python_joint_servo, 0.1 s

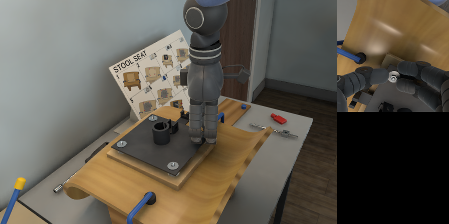R joints 18 125 -22 135 -66 23 65, 395 -587 231, -1 0 -100, 46 89 -1, 11, tips 0 -18 158, 15 16 160, -15 16 160. Torso joints 599. Base. Camera 601 -107 625, -21 -81 -54, -95 29 -7
arm.servo_j([0.323, 2.188, -0.383, 2.352, -1.152, 0.402, 1.126])
arm.gripper.move(0.011)
arm.move_thumb(0.000, -0.018, 0.158)
arm.move_index(0.015, 0.016, 0.160)
arm.move_middle(-0.015, 0.016, 0.160)
torso.move(0.599)
base.move(0.000, 0.000, 0.000)

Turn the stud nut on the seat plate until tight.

arm.servo_j([0.321, 2.201, -0.398, 2.345, -1.136, 0.407, 0.706])
